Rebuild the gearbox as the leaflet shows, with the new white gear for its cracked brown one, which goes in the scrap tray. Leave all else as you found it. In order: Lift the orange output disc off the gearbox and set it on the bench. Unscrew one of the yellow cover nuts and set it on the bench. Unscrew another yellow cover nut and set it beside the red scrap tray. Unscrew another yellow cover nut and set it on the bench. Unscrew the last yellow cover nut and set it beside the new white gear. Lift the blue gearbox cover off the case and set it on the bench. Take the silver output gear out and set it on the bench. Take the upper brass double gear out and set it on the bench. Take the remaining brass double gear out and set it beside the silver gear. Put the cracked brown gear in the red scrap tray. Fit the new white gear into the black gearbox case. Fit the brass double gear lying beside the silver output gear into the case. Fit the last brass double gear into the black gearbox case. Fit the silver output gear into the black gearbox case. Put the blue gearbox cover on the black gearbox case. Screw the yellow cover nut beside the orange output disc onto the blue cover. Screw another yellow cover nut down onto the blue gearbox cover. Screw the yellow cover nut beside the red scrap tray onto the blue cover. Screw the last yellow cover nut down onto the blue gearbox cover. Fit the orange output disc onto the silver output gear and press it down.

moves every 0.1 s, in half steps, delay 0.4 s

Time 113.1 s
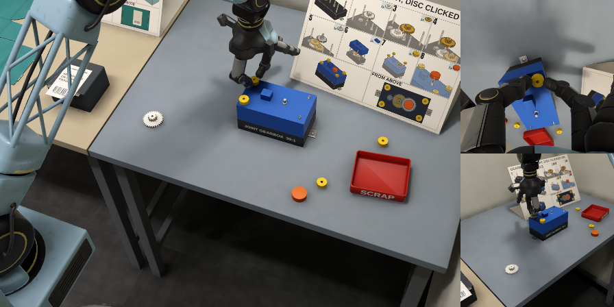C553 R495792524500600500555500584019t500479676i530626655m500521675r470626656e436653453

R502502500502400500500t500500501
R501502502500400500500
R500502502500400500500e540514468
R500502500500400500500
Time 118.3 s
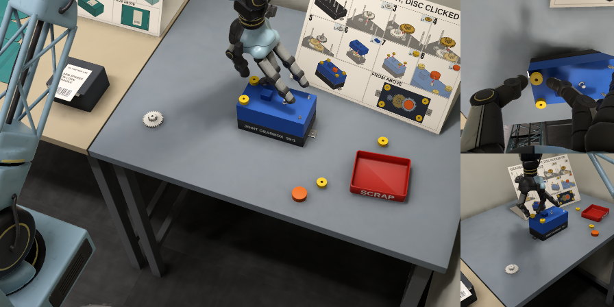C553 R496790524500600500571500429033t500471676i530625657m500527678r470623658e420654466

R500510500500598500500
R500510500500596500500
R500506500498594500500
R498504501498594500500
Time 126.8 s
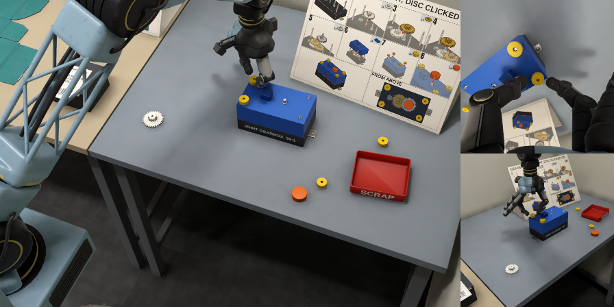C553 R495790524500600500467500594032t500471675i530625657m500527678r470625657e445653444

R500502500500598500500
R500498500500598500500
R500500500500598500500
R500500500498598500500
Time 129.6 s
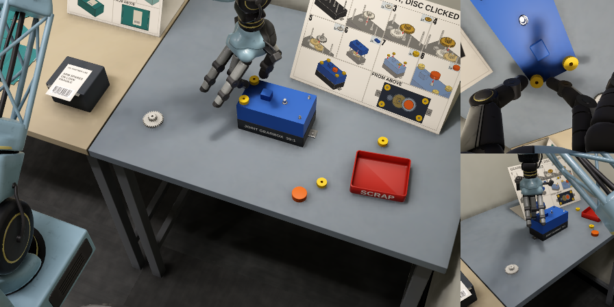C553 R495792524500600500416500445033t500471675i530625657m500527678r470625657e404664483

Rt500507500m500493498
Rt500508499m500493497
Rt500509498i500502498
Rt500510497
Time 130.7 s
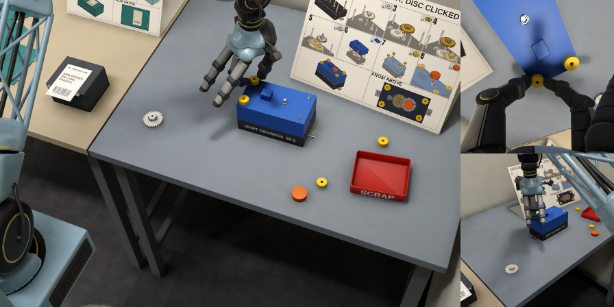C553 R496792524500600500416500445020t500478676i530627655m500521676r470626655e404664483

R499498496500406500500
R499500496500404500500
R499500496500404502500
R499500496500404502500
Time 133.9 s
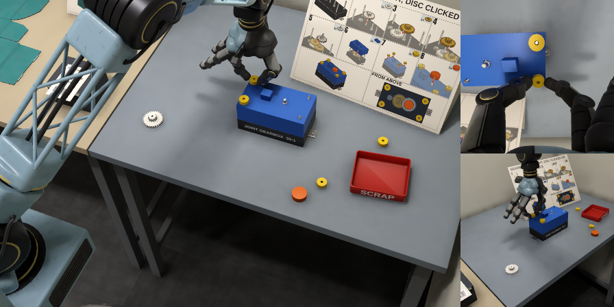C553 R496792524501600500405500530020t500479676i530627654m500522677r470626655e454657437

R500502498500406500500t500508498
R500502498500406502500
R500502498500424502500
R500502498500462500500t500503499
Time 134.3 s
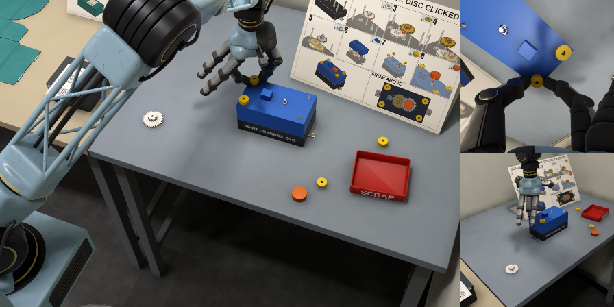C553 R495792524500600500408500460021t500476677i530629653m500520676r470626655e462661431

R500502498500490500500t500505498
Rt500507497
R500502498t500509496
R500500498500496500500t500505498m500496499
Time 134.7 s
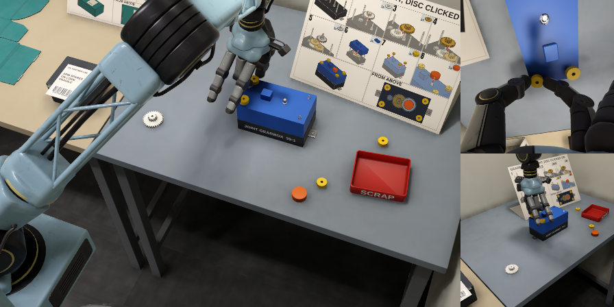C553 R495792524500600500440500420020t500477677i530629653m500520676r470626655e467665427

R500500498500482500500t500500501m500499500
R500502498500476500500t500499501m500501500
R500502498500480500500t500498501
R499500498500504500500t500499500m500501500e503502497
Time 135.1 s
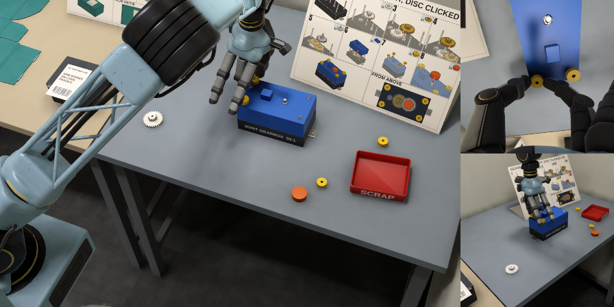C553 R495792524500600500442500418020t500477676i530629653m500520676r470626655e467665427

R498500500500548500500t500498500m500501500e488490509
R498500500500584500500t500496499m500504500
R498498501500596500500t500496499m500503500
R500498500500596500500i500499501
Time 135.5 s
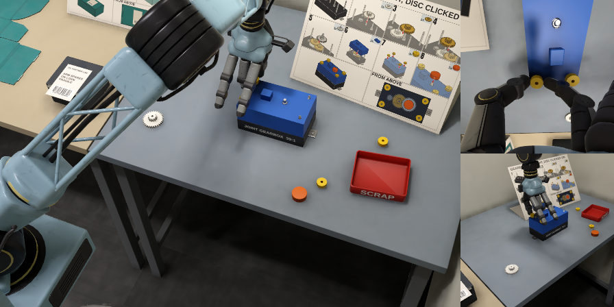C553 R496792524500600500451500413024t500475677i530629653m500522676r470626655e468666426

R500498500500594500500t500497500i500498502m500501501r500499501
R500500502498594500500t500499500i500497503m500502501
R500498502498594500500i500497503
R500492502500596500500r500499501
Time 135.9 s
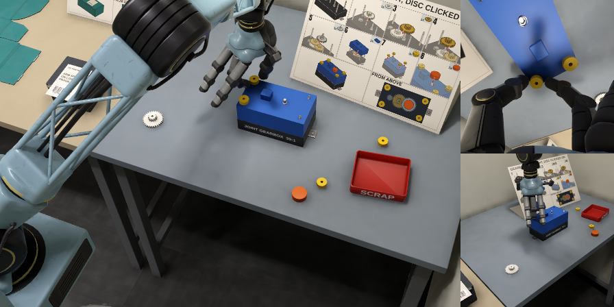C553 R495792524500600500408500462030t500471676i530629653m500525677r470626655e462661431

R500486500500598498500
R500488500500596498500
R500496502500594500500e473488520
R502500500500594500500
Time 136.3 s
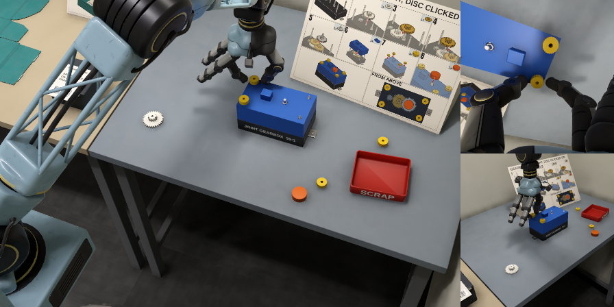C553 R495791524500600500405500532033t500470676i530626656m500526677r470625656e455657437

R502500499500596500500m500501501
R500502500500598500500
R500506500500598500500
R500510500500598500500
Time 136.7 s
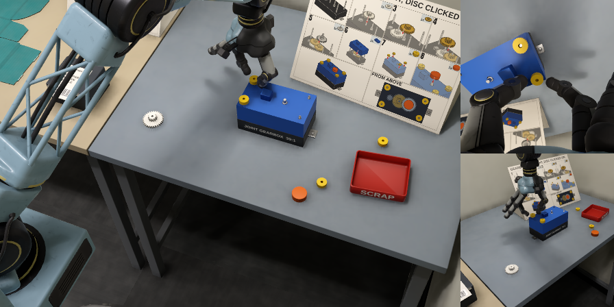C553 R496790524500600500450500586032t500471676i530625656m500526677r470625657e448654442

R500508500500598500500
R500502500500598500500
R500500500500598500500
R500500500500598500500
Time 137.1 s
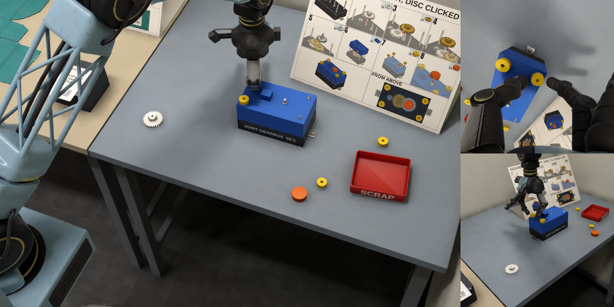C553 R496791524500600500521500598034t500471676i530625657m500527678r470625657e441653448

R500500500498598500500
R500500500498598500500
R498498500500598498500
R499494498500598498500
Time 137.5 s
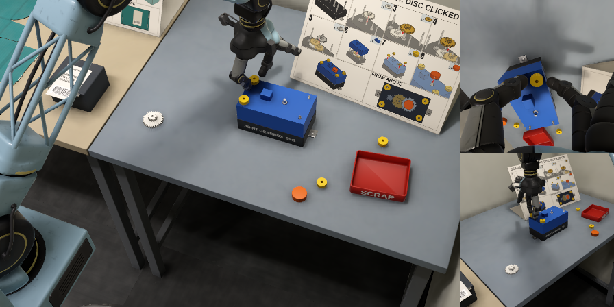C553 R496792524499600500581500558034t500471676i530625657m500527678r470625657e434653455

R500488498500598500500
R500490500500598500500
R500496500500598500500
R498498500500598500500
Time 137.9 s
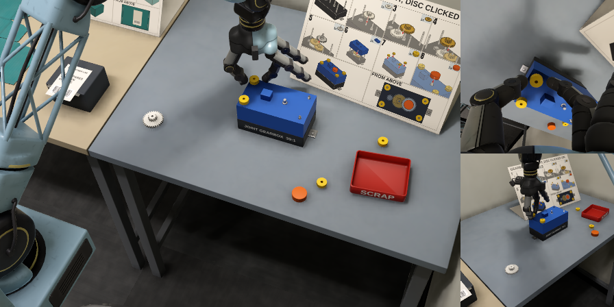C553 R496791524500600500599500488034t500471676i530625657m500527678r470625657e427653461

R498500500498596500500
R498500500498594500500e473510527
R498506501500594500500
R500510500500598500500
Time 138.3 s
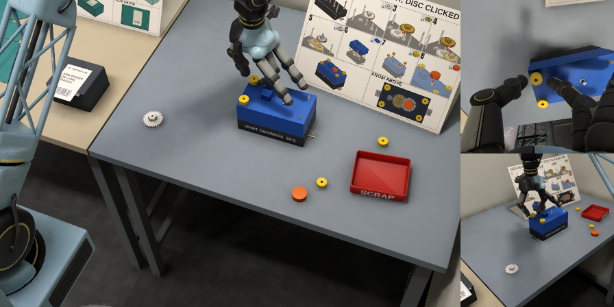C553 R496790524500600501572501431034t500471676i530625657m500527678r470625657e422654465

R500510500498598500500
R500506502498594500500
R500504500500594500500
R500502500500594500500
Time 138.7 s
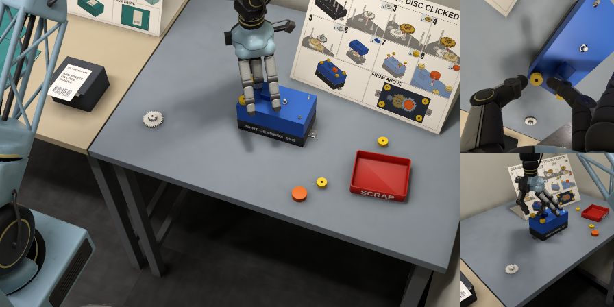C553 R496791523500600500499500400034t500471676i530625657m500527678r470625657e414657473

R498502500500590500500
R498500501500558500500
R500500500498522500500
hold
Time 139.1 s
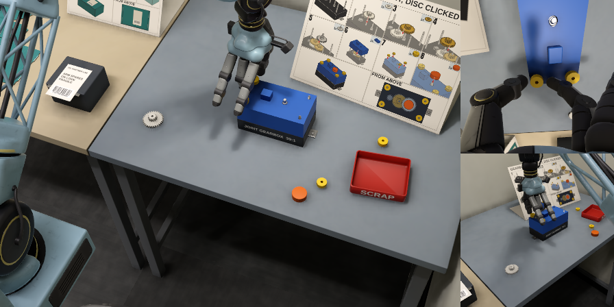C553 R496792523499600500434500425034t500471676i530625657m500527678r470625657e408661480

R500500500500498500500
Rt500503500m500498500
Rt500506500m500494500
hold
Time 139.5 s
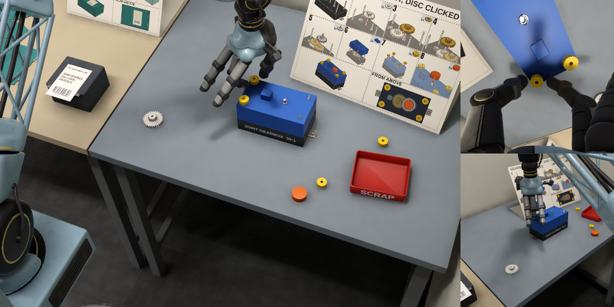C553 R496792524500600500416500446034t500471676i530625657m500527678r470625657e405663482

Rt500506500m500494500
Rt500506500m500494500
Rt500501500m500494500
Rt500504498i500499501m500494498r500499501
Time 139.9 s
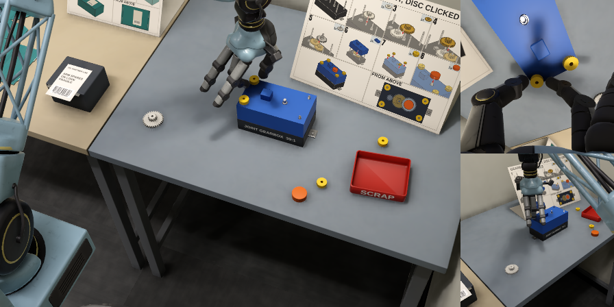C553 R495792524500600500416500445025t500475676i530625657m500523678r470625657e405663482

Rt500508496i500496504m500489495r500493506
Rt500512495i500491507m500485493
Rt500511496i500491508r500493506
Ri500492506r500492506
Ri500492506r500492506
Ri500492506r500492506
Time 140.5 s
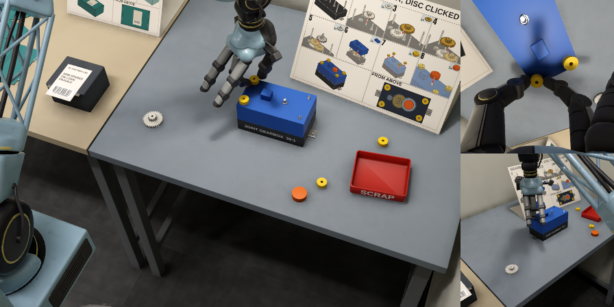C553 R495792524500600500417500445020t500477676i530623658m500520678r470622659e405663482

Ri500504497r500505496
Ri500506496r500506496
Ri500503497
Ri500504497r500505496
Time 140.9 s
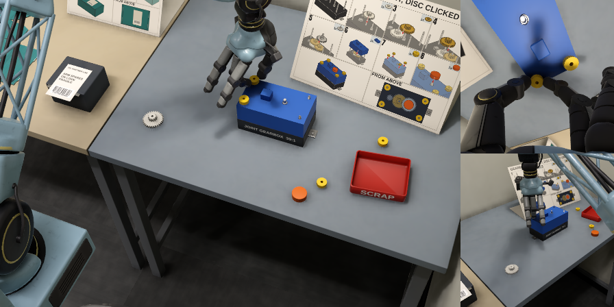C553 R495792524500600500417500445020t500477676i530613667m500520678r470613666e405663482

Ri500504497r500502498
Ri500506495r500502498
Ri500502498r500503497
hold
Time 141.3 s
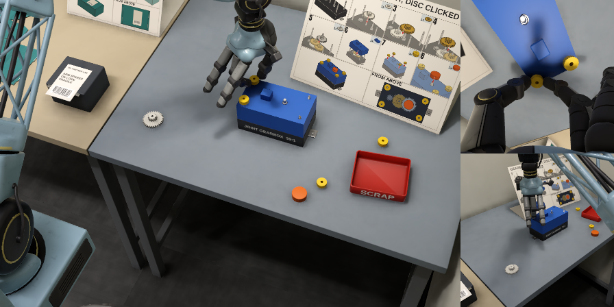C553 R495792524500600500417500445020t500477676i530615665m500520678r470618663e405663482

hold
hold
R500500500500460500500i500507494r500505496
R500500498500422500500
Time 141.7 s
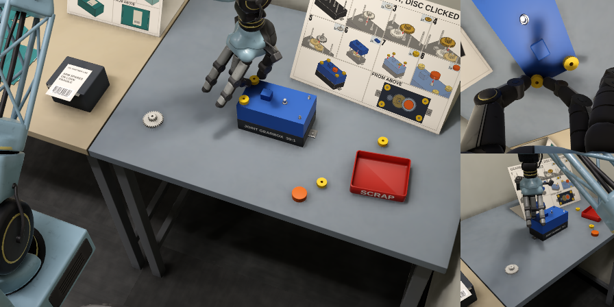C553 R495792524500600500417500445020t500477676i530616664m500520678r470621660e405663482

R500498498500406500500i500507494
R500498498500404500500i500507493
R500498498500404500500i500507494
R500500498502406500500
R500498498502406500500
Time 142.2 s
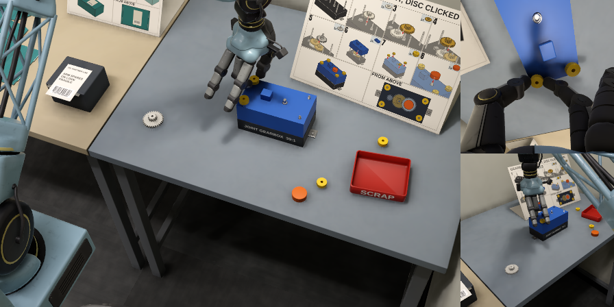C553 R496792524500600500442500419020t500477676i530619662m500520678r470626655e409661478

R500498498500404500500
R500500498500402500500
R500498498500402500500
R500498498500402500500
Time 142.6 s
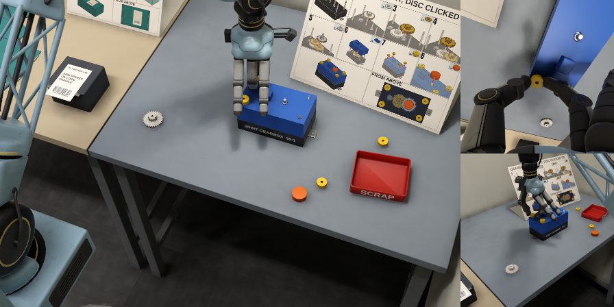C553 R496792524500600500509500400020t500477676i530624658m500520678r470627655e416657472

R500500498500402500500
R502500499500402500500
R502498499500402500500
R500498498500402502500
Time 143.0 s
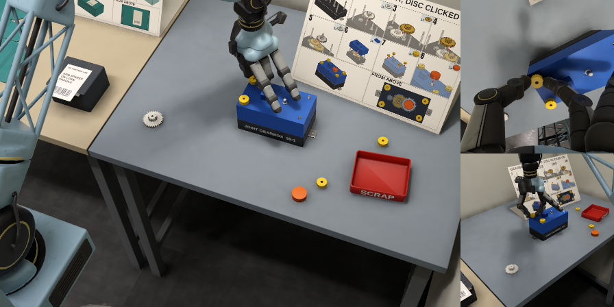C553 R496792524500600500574500432020t500477676i530625657m500520678r470627655e422654466

R502500499500402502500
R502500499500402500500
R500498498502402500500
R500500498500400500500
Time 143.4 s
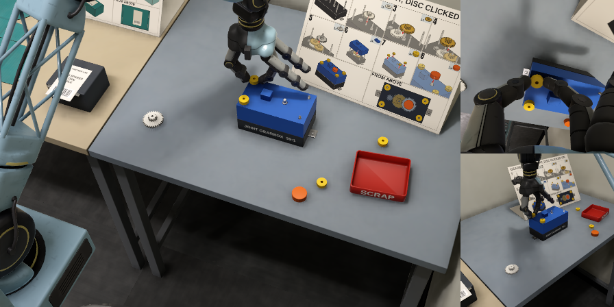C553 R496792524500600500600500500020t500477676i530625657m500520678r470627655e429653460

R502500499500400500500e539504466
R500500500500402502500
R502500499500402502500
R500500498500402500500
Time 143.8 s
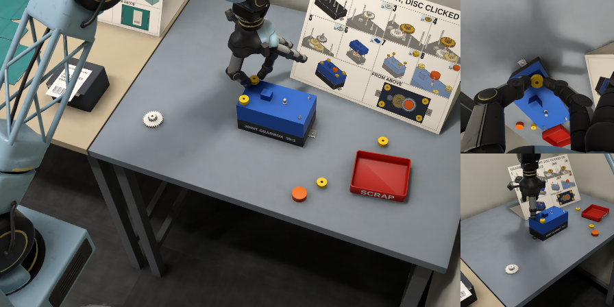C553 R495792524500600500574500567020t500477676i530625657m500520678r470627655e435653454

R500500498500402500500
R500500498500402500500
R500500500500402502500
R500500498500402502500
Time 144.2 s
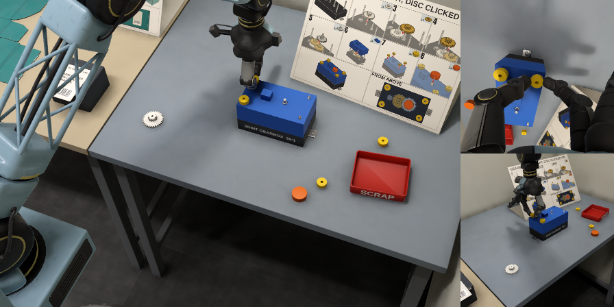C553 R495792524500600500518500598020t500477676i530625657m500520678r470627655e441654448

R500500498500402500500
R500500498500404500500
R500500498500404500500
R500500498500406500500
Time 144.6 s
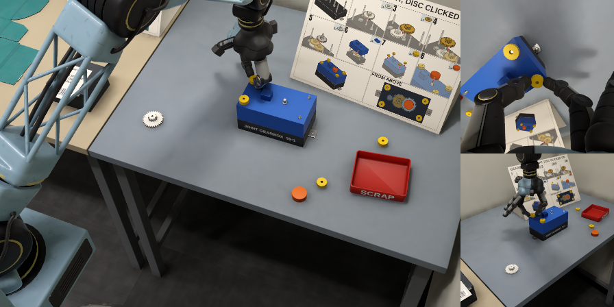C553 R495792524500600500440500580020t500477676i530625657m500520678r470627655e450656441

R499500498500406500500e538520470
R500500500500406502500
R500502498500406502500
R500500498500406500500
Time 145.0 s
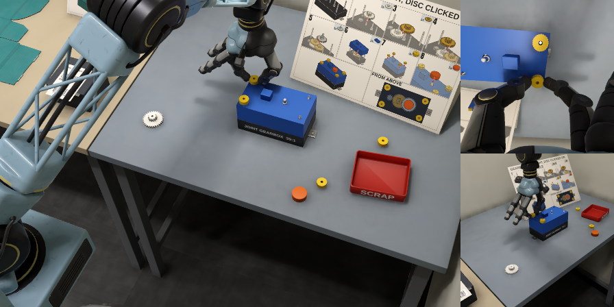C553 R495792524500600500402500520020t500478676i530625657m500520678r470627655e457658435

R499500498500406500500
R500502498500406500500
R500502498500428500500
R499500498500464500500
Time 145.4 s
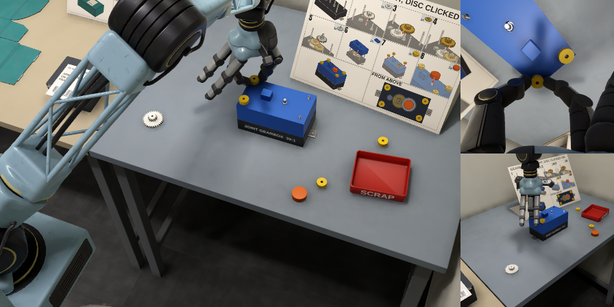C553 R495792524500600500413500451020t500478676i530625657m500520678r470627655e464663429

hold
hold
R500496498
R500490498
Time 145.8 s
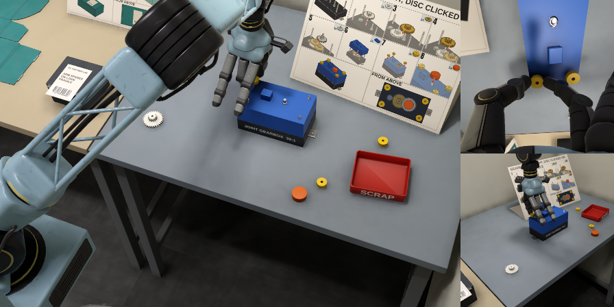C553 R496792524500600500452500412019t500477676i530625657m500520678r470627655e468667425

R499474498
R497460497500508500500
R491460494500540500500
R487468487500574502500
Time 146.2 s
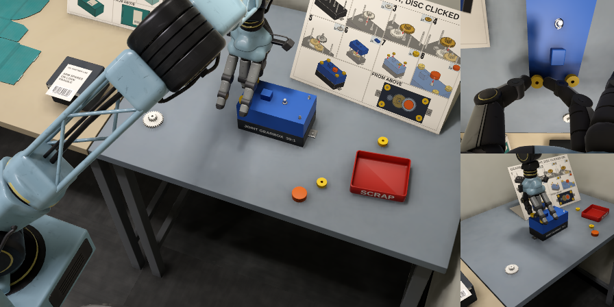C553 R496791524500600500456500410020t500477676i530625657m500520678r470627655e469666425

R482476481500590500500
R477482474500592500500e455454500
R474488471500592500500e455456498
R476492470500592500500
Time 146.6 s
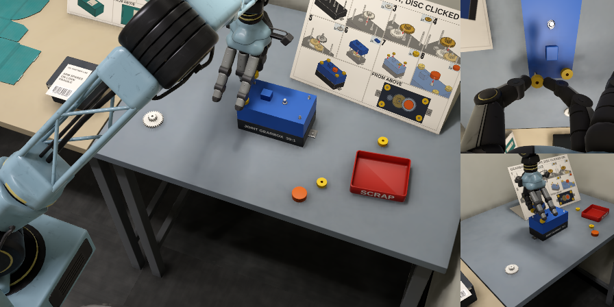C553 R494784522500600500439500421020t500477676i530625657m500520678r470627655e463660424

R474494471500592500500
R472496471500592502500
R474498469500592502500
R474500469500594500500
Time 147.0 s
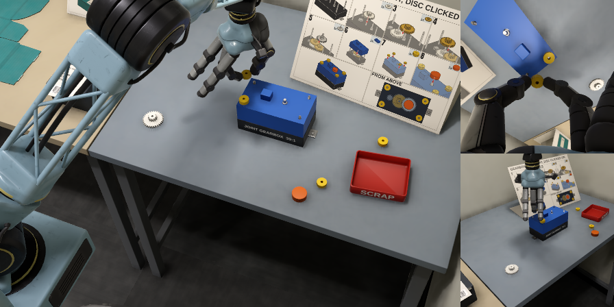C553 R490781517500600501403500478020t500477676i530625657m500520678r470627655e453650424

R472500469498596500500
R470502468498596501500
R472506469500596502500
R474508469500596500500
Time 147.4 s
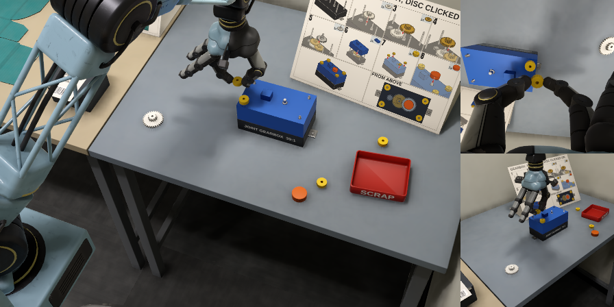C553 R484780511500600501411500545020t500477676i530625657m500520678r470627655e442642426

R474508471500596500500
R472510471500596500500
R474512471500596500500
R474516471500596500500
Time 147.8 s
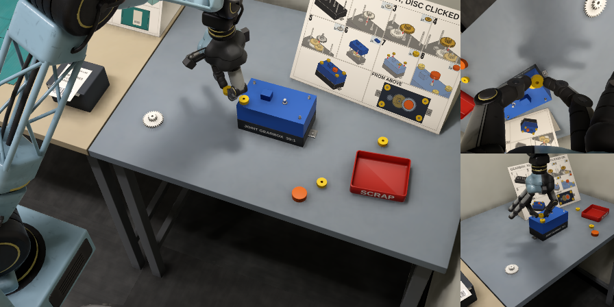C553 R478781504500600500463500593020t500477676i530625657m500520678r470627655e432636428

R475518474498596500500
R477520474498596501500
R477524476500596500500
R480528479500596500500
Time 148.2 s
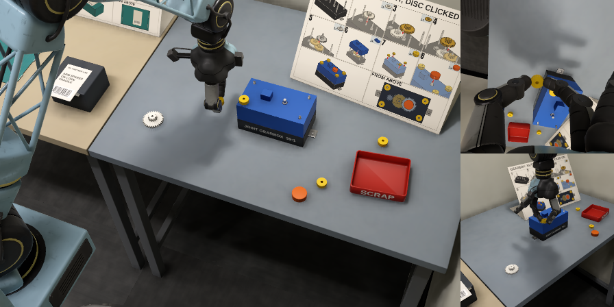C553 R473784498500600501534499594020t500477676i530625657m500520678r470627655e423633431

R482532481500596500500e484504523
R487536487500596500500
R492540490500598500500
R495554495500578500500
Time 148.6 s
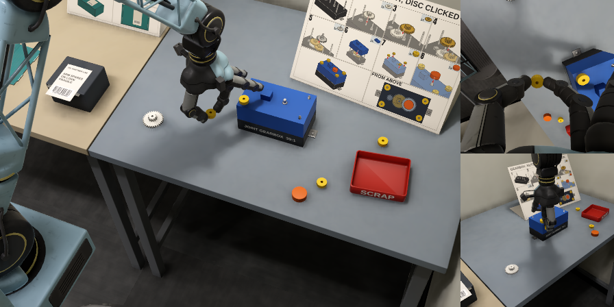C553 R468789492500600500588500548020t500477676i530625657m500520678r470627655e417632436

R499578498500538500500
R500586498
R500572500
R498548501500498498500
